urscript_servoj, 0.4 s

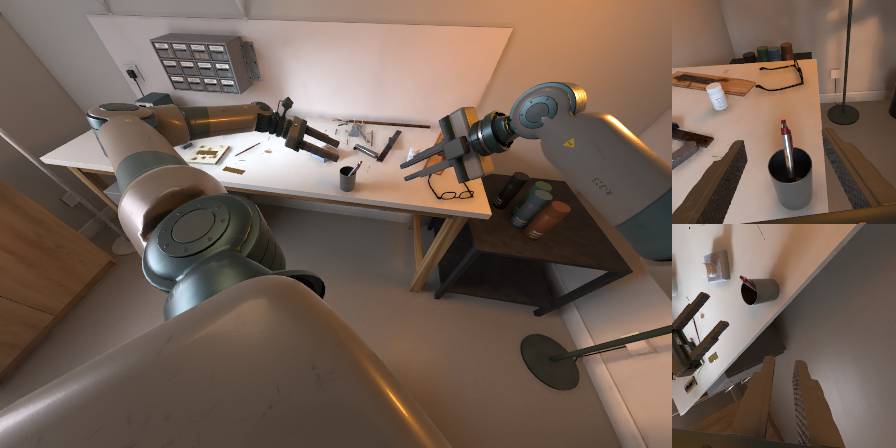R joints 83 -8 -70 82 -89 69 -90, 501 340 262, -15 66 -74, -12 -76 -64, 20. L joints 97 104 -111 89 -23 49 -87, 493 646 166, 73 -53 -43, -58 -81 0, 80. Torso joints 673. Camera 97 68 594, 37 53 -76, 82 -57 0
servoj([1.4480, -0.1392, -1.2216, 1.4342, -1.5581, 1.1984, -1.5622]) # right
rq_move(216) # right
servoj([1.6845, 1.8188, -1.9375, 1.5454, -0.3967, 0.8506, -1.5262]) # left
rq_move(97) # left
set_torso([0.673])

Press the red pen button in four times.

servoj([1.4481, -0.1398, -1.2218, 1.4326, -1.5581, 1.1986, -1.5630]) # right
servoj([1.6731, 1.8426, -1.8792, 1.5353, -0.4254, 0.9069, -1.4879]) # left
